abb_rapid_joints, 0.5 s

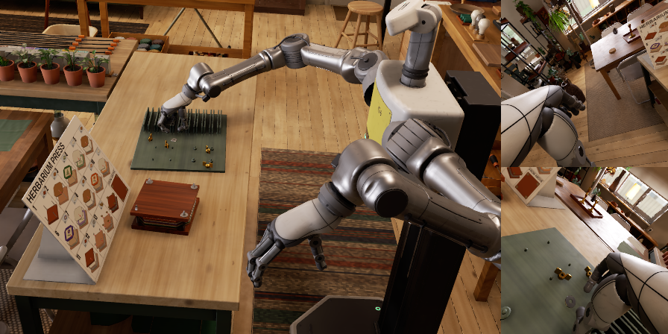R joints 50 68 -64 83 74 -36 14, 727 -456 40, 0 1 -100, 96 28 0, 15, tips 16 29 122, 18 73 124, 7 47 80, -11 43 71. L joints 127 130 -102 99 -87 80 -172, 403 614 408, 0 0 -100, -97 -26 0, 104, tips 9 10 133, 25 -112 135, 6 -113 135, -11 -113 131. Torso joints 728. Base. Camera 507 1358 1107, -3 -83 -55, -100 0 6
T_ROB_R: MoveAbsJ [49.6,68.0,-63.7,83.3,73.6,-36.4,14.2], vmax, fine, tool0;
T_ROB_R: g_MoveTo 14.7;
T_ROB_R: Set_thumb [16.1,28.9,122.1];
T_ROB_R: Set_index [17.6,72.9,123.9];
T_ROB_R: Set_middle [7.2,46.7,79.8];
T_ROB_R: Set_ring [-10.7,43.2,71.2];
T_ROB_L: MoveAbsJ [126.9,130.3,-102.3,99.0,-87.2,80.2,-172.3], vmax, fine, tool0;
T_ROB_L: g_MoveTo 103.7;
T_ROB_L: Set_thumb [8.8,9.9,133.1];
T_ROB_L: Set_index [24.9,-112.4,134.9];
T_ROB_L: Set_middle [6.5,-112.6,135.3];
T_ROB_L: Set_ring [-11.4,-113.2,131.3];
Set_torso [727.6];
Set_base [0.0,0.0,0.0];

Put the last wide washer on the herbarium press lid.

T_ROB_R: MoveAbsJ [49.3,66.5,-66.0,83.5,69.3,-34.6,18.2], vmax, fine, tool0;
T_ROB_R: g_MoveTo 14.8;
T_ROB_R: Set_thumb [16.0,29.1,122.1];
T_ROB_R: Set_index [17.3,73.6,123.9];
T_ROB_R: Set_middle [7.2,46.8,80.0];
T_ROB_R: Set_ring [-10.7,43.2,71.3];
T_ROB_L: MoveAbsJ [126.9,130.3,-102.2,99.0,-87.2,80.3,-172.4], vmax, fine, tool0;
Set_base [0.2,0.0,0.0];
